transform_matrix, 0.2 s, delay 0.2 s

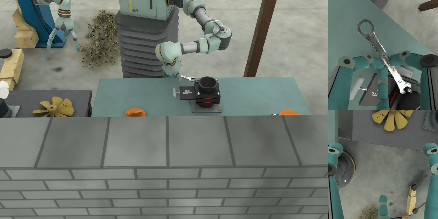R 431 -323 1073, 32 -9 -94, -9 -99 7, 142, tips 0 -82 147, 71 41 147, -71 41 147. L 401 267 970, -41 10 -91, -89 16 42, 6, tips 0 19 134, 6 -4 133, -5 -4 133. Base. Camera 1559 534 1979, -66 -19 -73, -27 96 -1
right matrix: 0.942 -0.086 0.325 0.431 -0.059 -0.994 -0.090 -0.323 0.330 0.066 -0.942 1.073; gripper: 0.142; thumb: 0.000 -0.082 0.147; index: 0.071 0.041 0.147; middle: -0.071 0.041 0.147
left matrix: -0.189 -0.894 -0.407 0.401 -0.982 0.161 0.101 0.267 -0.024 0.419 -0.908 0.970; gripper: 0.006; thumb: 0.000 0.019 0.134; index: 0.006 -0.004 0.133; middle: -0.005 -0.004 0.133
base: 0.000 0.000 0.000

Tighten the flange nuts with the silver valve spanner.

right matrix: 0.942 -0.086 0.324 0.431 -0.059 -0.994 -0.090 -0.323 0.330 0.066 -0.942 1.073
left matrix: -0.130 -0.913 -0.386 0.407 -0.991 0.110 0.073 0.273 -0.024 0.393 -0.919 0.965; gripper: 0.000; thumb: 0.000 0.012 0.129; index: -0.001 0.001 0.127; middle: 0.000 0.000 0.127
